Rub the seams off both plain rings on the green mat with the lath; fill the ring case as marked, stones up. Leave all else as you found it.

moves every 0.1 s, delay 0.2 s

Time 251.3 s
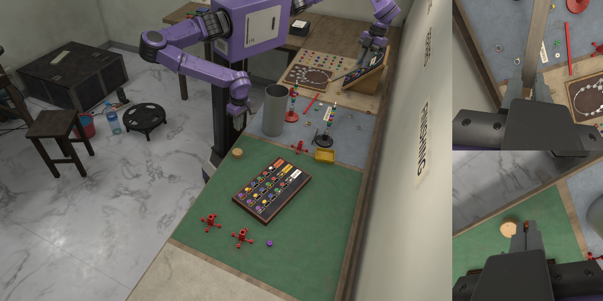C545 R514704493500600500568500573006e434618506 L646660544479597485441500581018e649596636

R498499501 L498499500 B510501511
L497499500500501500500
hold
R498499501
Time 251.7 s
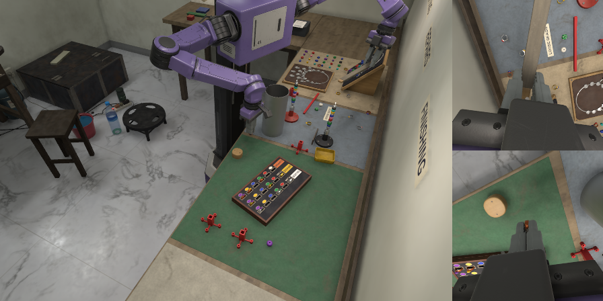C545 R525704487500600500564500577006e446618494 L653660546480597484436500577018e651596638

hold
hold
hold
hold
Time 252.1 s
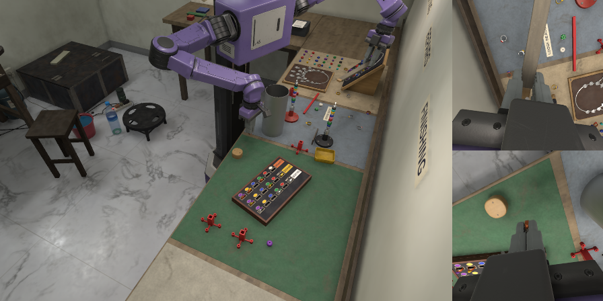C545 R524704488500600499564500577006e446619494 L652660547480597484437500578018e651596637

R499500500
hold
hold
hold
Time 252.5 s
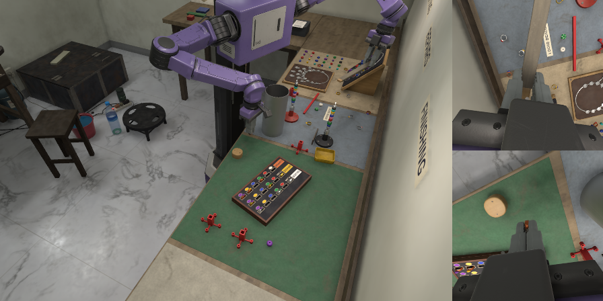C545 R524704488500600500564500577006e446619494 L653660547480597484437500577018e651596638

R501500499500502500500 L500503501 B500500500
R502500496500505500500 L498507504500499500500
R506501490500513500500 L495519510500497500500
R511502483500522500500 L492532516500495500500
R516503476500532500500 L489547524500492500500
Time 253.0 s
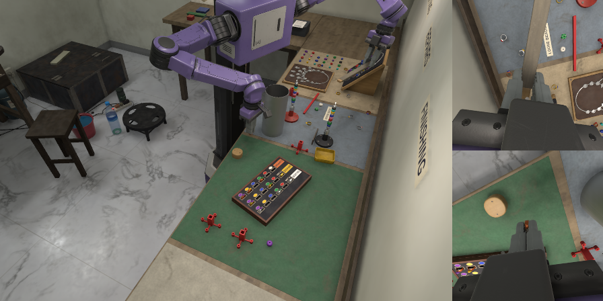C545 R525704487500600500566500575006e446618494 L653661547480597484437500577018e651597638

R520504470500539500500 L487558529500491500500
R522504466500544500500 L485565533500490500500e502530530
R523504464500546499500 L483567534500490500500e501533529
R523504463500546499500 L482568533499489500500
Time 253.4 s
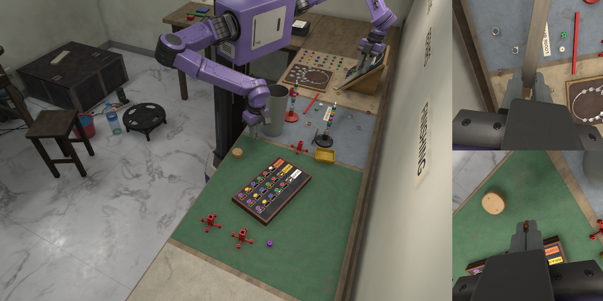C545 R529705480500600500586500551006e454613490 L650674554482597483431500572018e652602645

R523504463500546499500 L483567532499490500500
R523504463499546500500e535494490 L485563528499491501500
R523504464499546500500 L489557522500493501500
R522504465500545500500 L493549514
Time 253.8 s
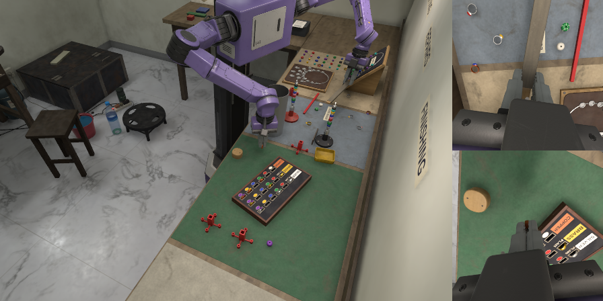C545 R536706468500600501600500501006e466609485 L644697565484597480422500563018e652612654

R520504467500542500500 L496542508500498500500
R517504473500534500500 L498536503
R512506481499525500500 L499533502e506506483
R507510489499515500500 L500529501e505508485
